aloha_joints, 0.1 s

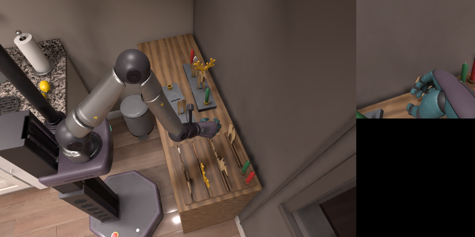R joints -7 49 -12 114 -32 -46 84, 605 71 207, 34 68 -65, 89 -46 -2, 19, tips 15 30 125, 21 63 125, 4 64 125, -12 64 122, -28 66 109. Torso joints 876. Base. Camera 364 -481 1142, 8 54 -84, 98 -21 -4
[-0.114, 0.853, -0.218, 1.989, -0.551, -0.802, 1.467, 0.20, 0.015, 0.030, 0.125, 0.021, 0.063, 0.125, 0.004, 0.064, 0.125, -0.012, 0.064, 0.122, -0.028, 0.066, 0.109, 0.876, 0.000, 0.000, 0.000]

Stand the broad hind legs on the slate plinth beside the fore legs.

[0.071, 0.948, -0.215, 1.728, -1.048, -0.859, 1.709, 0.20, 0.016, 0.030, 0.125, 0.021, 0.063, 0.125, 0.004, 0.064, 0.125, -0.012, 0.064, 0.122, -0.028, 0.066, 0.109, 0.875, 0.000, 0.000, 0.000]
